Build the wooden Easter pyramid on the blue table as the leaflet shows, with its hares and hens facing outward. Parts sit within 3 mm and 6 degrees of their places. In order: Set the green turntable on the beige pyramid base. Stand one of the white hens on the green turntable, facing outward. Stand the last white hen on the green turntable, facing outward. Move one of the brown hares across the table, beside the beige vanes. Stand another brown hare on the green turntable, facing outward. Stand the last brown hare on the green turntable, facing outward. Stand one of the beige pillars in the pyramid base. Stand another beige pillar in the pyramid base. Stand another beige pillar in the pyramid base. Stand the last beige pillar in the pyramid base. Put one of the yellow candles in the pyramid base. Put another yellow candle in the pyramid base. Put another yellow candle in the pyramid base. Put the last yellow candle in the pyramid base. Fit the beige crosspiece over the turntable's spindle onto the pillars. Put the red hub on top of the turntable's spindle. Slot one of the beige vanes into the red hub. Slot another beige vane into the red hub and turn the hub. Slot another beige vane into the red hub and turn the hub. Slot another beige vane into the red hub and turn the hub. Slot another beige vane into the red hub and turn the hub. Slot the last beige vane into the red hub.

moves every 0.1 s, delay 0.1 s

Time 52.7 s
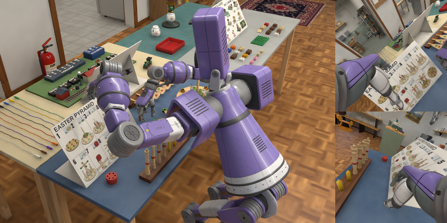C536 R476762605512598483430497429028t515516625i515576626m506543574r490540566e554729656 L434707558500600500568500427096t515512623i521394624m504394625r487393622e467687472

R501500500 B495488506
B494483508
B493479509
B492476511
B491473513
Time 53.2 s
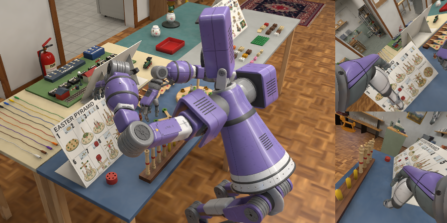C536 R483763606513598483431497427028t515516625i515576626m506543574r490540566e558729658 L442707558500600500570500429096t515512623i521394624m504394625r487393622e475687473

B491470515
B490466516
B489464517
B487462518
B487461519
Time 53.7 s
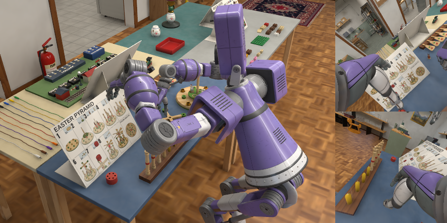C536 R495763609514598484436497424028t515516625i515576626m506543574r490540566e567729665 L457707559500600500574500433096t515512623i521394624m504394625r487393622e493687476

B487460520
B487460520
B487459520
B487459519
B487460519
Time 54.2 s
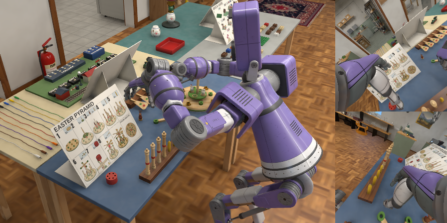C536 R510762613515598485441497419028t515516625i515576626m506543574r490540566e578729674 L476707560500600500578500438096t515512623i521394624m504394625r487393622e518687480

B488462518
B489464518
B489466517
B490468515
B490471513
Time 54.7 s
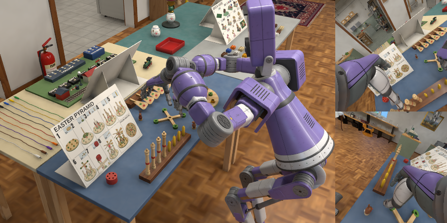C536 R523762618516598486446497416028t515516625i515576626m506543574r490540566e588729683 L492707563500600500582500443096t515512623i521394624m504394625r487393622e540687485

B492475512
B493478511
B494482509
B495486507
B497491504
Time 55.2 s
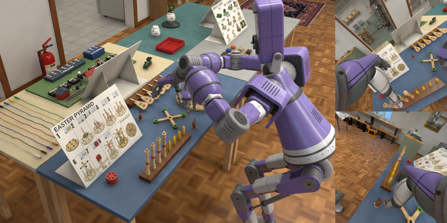C536 R531762621516598486450496414028t515516625i515576626m506543574r490540566e594729689 L503707566500600500584500446096t515512623i521394624m504394625r487393622e555687490

B498495502
hold
hold
hold
hold
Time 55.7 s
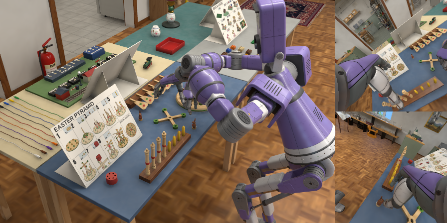C536 R533762622516598487450497413028t515516625i515576626m506543574r490540566e595729690 L504707566500600500585500447096t515512623i521394624m504394625r487393622e557687491

hold
hold
R500511501
R500522502
R500528502
R501526501
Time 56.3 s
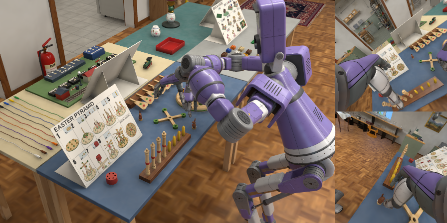C536 R533768622517598487450497413028t515516625i515576626m506543574r490540566e596731690 L504707566500600500585500447096t515512623i521394624m504394625r487393622e557687491

R501516500
hold
hold
hold
R502511498500499500500t500506500i500495500
R504521497
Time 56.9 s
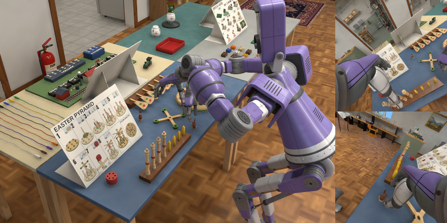C536 R533774622516598487450497413028t515516625i515576626m506543574r490540566e597735690 L504707566500600500585500447096t515512623i521394624m504394625r487393622e557687491

R505527496500499500500t500505500i500495500
R504525497t500505500i500494500
R503518497t500505500i500494500
R502512498t500505500i500494500e501502500
Rt500505500i500494500e500499501
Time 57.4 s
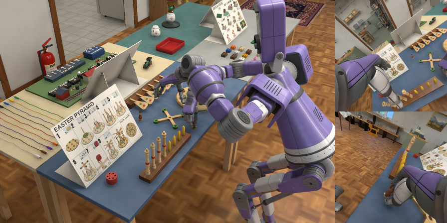C536 R535785621517598487451496413016t515525625i516568626m506543574r490540566e599741688 L504707566500600500585500447096t515512623i521394624m504394625r487393622e557687491

Rt500505500i500494500
Rt500505500i500494500
hold
Rt500505498i501495498
Rt501509497i502491496m500500497r500500497
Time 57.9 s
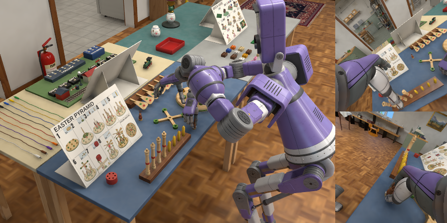C536 R535786621516598487451496413007t515530625i515561626m506543574r490540566e599741688 L504707566500600500585500447096t515512623i521394624m504394625r487393622e557687491

Ri501491497
R501494501500503500500t501510497m500500497r500500497
R504487502500507500500m500500497r500500497
R511477508500514500500t500509498i501490497m500500497
R521471515500520500500m500500497r500500497
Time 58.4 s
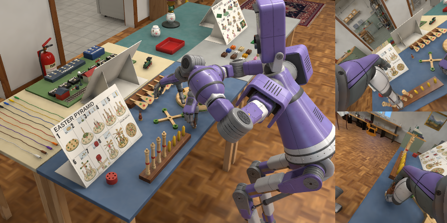C536 R536783621516598486447497415006t515531624i515561626m506544570r490541562e600740690 L504707566500600500585500447096t515512623i521394624m504394625r487393622e557687491

R529464524500523500500
R534460531500523500500m500500497r500501497
R534459536499522500500
R533460541499520500500m500500497r500501498e551473528
R531462544500519499500
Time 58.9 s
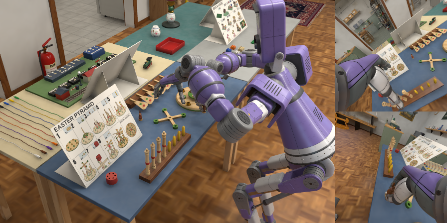C536 R549765634509598481420496441007t515531624i515560626m506544566r490541557e620731706 L504707566500600500585500447096t515512623i521394624m504394625r487393622e557687491

R529463547500520499500m500501498r500501499
R526466551500521499500
R521469554500521499500
R515474558500523499500
R508481558500524499500
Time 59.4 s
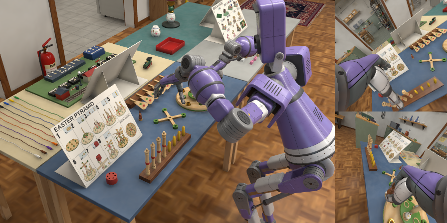C536 R563747658501598479404496474007t515531624i515560626m507545563r490543556e647718714 L504707566500600500585500447096t515512623i521394624m504394625r487393622e557687491

R500491557500525499500
R492501555500527499500
R484515548500528500500e502500499
R477525540500528500500e492504501
R473535529500527500500e482513501
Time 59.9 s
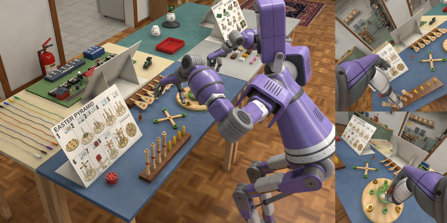C536 R562745686493598480402497519007t515531624i515560626m507545563r490543556e659715714 L504707566500600500585500447096t515512623i521394624m504394625r487393622e557687491

R472542521501527500500
R475545513501526500500
R481542507501523500500
R489535502501518500500
R495527500501512500500
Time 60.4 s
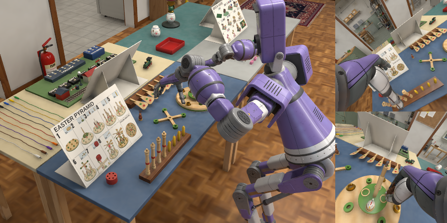C536 R549764697485598485420497561007t515531624i515560626m507545563r490543556e648724713 L504707566500600500585500447096t515512623i521394624m504394625r487393622e557687491

R498515499501506500500
hold
hold
hold
R501501499
R502503498
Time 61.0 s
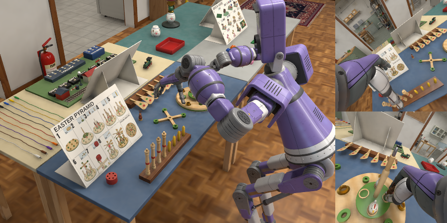C536 R548771697484598488428497569007t515531624i515560626m507545563r490543556e645728712 L504707566500600500585500447096t515512623i521394624m504394625r487393622e557687491

R502504498
R501505499
R500506500
R500506500
R500505500
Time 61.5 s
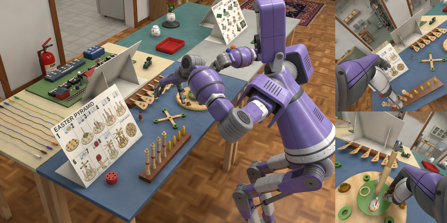C536 R548773697484598488428497569007t515531624i515560626m507545563r490543556e646729712 L504707566500600500585500447096t515512623i521394624m504394625r487393622e557687491

hold
hold
hold
Lm500501500
Li498500500m500515500r500508501
Rt502509497i502491497m500500499r500501500 Li496500500m500547485r500538496
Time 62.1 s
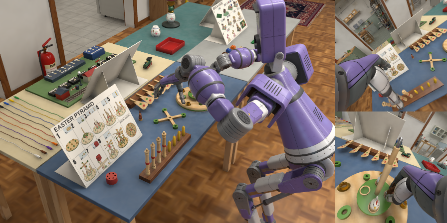C536 R548775697484598488428497569007t515531624i515560626m507545563r490543556e646729712 L504707566500600500585500447096t515512623i521394624m504394625r487393622e557687491

Li495500500m501554465r502562471
Lm502539454r502551451
Li498500500m502515466r503524456
Lr501504475
Lr500500491
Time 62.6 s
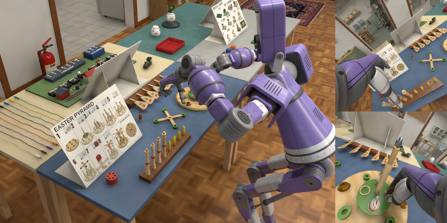C536 R548775697484598488428497569007t516530624i516560625m507545562r490544556e646729712 L504707566500600500585500447072t515512623i516396624m506455579r490460576e557687491

Lr500499496
Rt500505499i500496499
R500501500t500500501i500499500 Lr500500499
Rt500499500i500501500
Rt500499500i500501500
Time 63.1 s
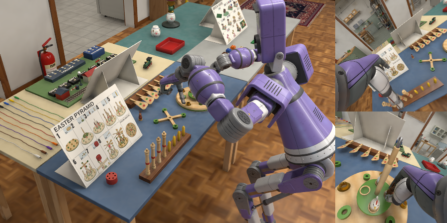C536 R548775697484598488428497569008t516530625i516561626m507545562r490544556e646729712 L504707566500600500585500447072t515512623i515394624m506456574r490460566e557687491

Rt500498499i500502499
Rt500497500i500503500
R501495500t500492500i500510500m500499504r500498504
R502485501t500494500i499509500m500499506r500497506e503490503
R504476504m500500507r500497507
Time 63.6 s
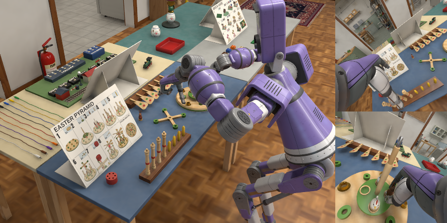C536 R549774697484598488428497569015t515525624i516566626m507544564r490543557e646729712 L504707566500600500585500447072t515512623i515394624m506456574r490460566e557687491

R506473506500501499500m500500506r500499505
R510474512501503498500m500500505r500500504
R515476522502505497500
R522477534503506496500m500500502
R528478545503506496500
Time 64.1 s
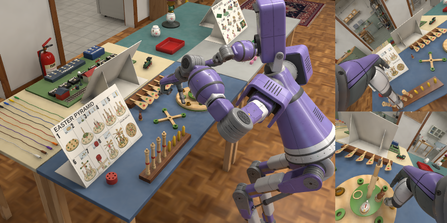C536 R553762702485598490431497572022t515521624i515572625m507544573r490540565e649722714 L504707566500600500585500447072t515512623i515394624m506456574r490460566e557687491

R532479551503505496500
R533481551502505496500
R532482551502505496500
R533482553502505496500
R531484549502505496500
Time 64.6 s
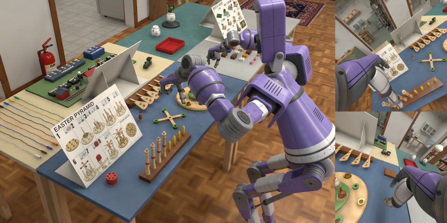C536 R569751727492600495438499578022t515521624i515572625m507544574r490540566e664715713 L504707566500600500585500447072t515512623i515394624m506456574r490460566e557687491

R529486546502505496500e514490497
R523490537502505496500e506491499
R517493528502505496500
R510497516502503497500
hold
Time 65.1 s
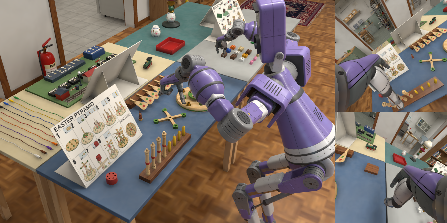C536 R582745748498600498445500583022t515521624i515572625m507544574r490540566e670711712 L504707566500600500585500447072t515512623i515394624m506456574r490460566e557687491

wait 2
R500500500
hold
B500499500
B500495500
B500490500
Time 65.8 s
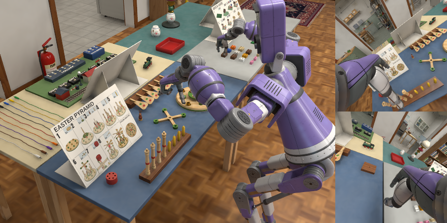C536 R583745750499600500445500584022t515521624i515572625m507544574r490540566e670711712 L504707566500600500585500447072t515512623i515394624m506456574r490460566e558687491

B500483500
B500477500
B500473501
B500469501
B500466500
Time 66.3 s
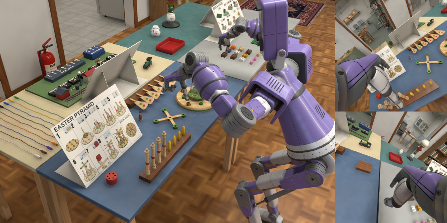C536 R588745758499600500445500584022t515521624i515572625m507544574r490540566e674711720 L509707573500600500585500447072t515512623i515394624m506456574r490460566e562687499

B500464500
B500463500
B500462501
B500461501
B500463501
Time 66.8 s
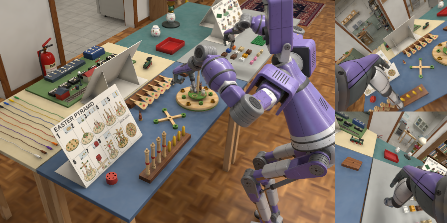C536 R598745773499600500445500584022t515521624i515572625m507544574r490540566e684711735 L519707589500600500585500447072t515512623i515394624m506456574r490460566e572687514

B500466500
B500470500
B501474500
B501477500
B500482500
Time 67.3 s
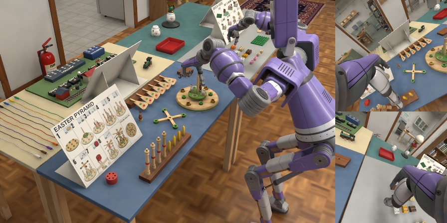C536 R606745788499600500445500583022t515521624i515572625m507544574r490540566e693711750 L528707603500600500585500447072t515512623i515394624m506456574r490460566e581687528

B500488500
hold
hold
hold
hold
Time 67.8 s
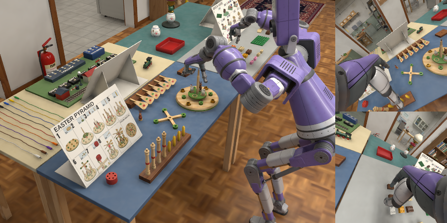C536 R609745792499600500445500583022t515521624i515572625m507544574r490540566e695711754 L531707608500600500585500447072t515512623i515394624m506456574r490460566e584687533

hold
hold
hold
L493506503501496500500t500499500i500501500
L484513506502493499500t500494502i500506502
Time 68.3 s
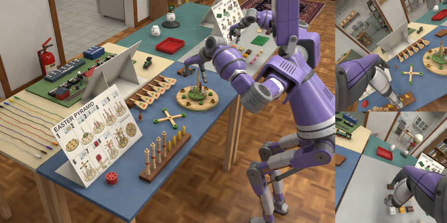C536 R609745792499600500445500583022t515521624i515572625m507544574r490540566e695711754 L531707608500600500585500447072t515512623i515394624m506456574r490460566e584687533

L473523511503491499500t500489501i500511501
L465531514504490499500t500485501i500515501
L458538517504489499500i500511500
L454542519504490500500t500490500i500511500
L453543520504491500500t500489500i500512500
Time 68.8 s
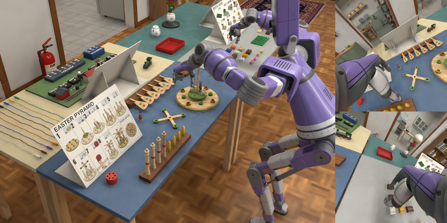C536 R609745792499600500445500583022t515521624i515572625m507544574r490540566e695711754 L517719613502600505592500461048t515497625i515411625m506456574r490460566e580680539

L454543519504491500500t500498500i500501500
L454543518503491501500t500490499i500508499m500500499r500500499
L454544519503492501500t500500499i500503500m500501500r501500500
L454544519504492501500t500497500i500504500r500500501
L454545519504491501500t500495500i500506500r499500500
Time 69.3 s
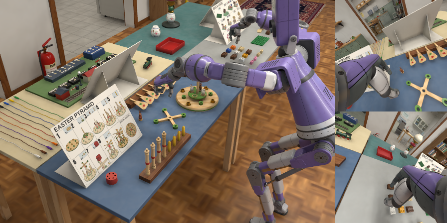C536 R609745792499600500445500583022t515521624i515572625m507544574r490540566e695711754 L493741624502599510597500476031t515485624i515423625m506456574r490460566e564674558

L455545518504491502500t501483498i502517497m500500497r500500497
L456545519504490502500t499500500i500499500m500499500r500500499
L461542517504489502500t499504501r500500501
L467539516505489502500t499507501e482536534
L477531511504490502500t500502500r500500501e489532521
